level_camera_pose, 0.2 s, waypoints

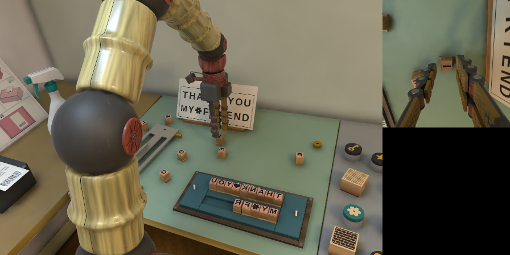R 17 611 854, 0 100 0, 47 0 88, 32. Base. Camera 675, -7 57 82, 99 11 0
R504653463500600500547500588032 B500500500

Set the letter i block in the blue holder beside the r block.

R504657464
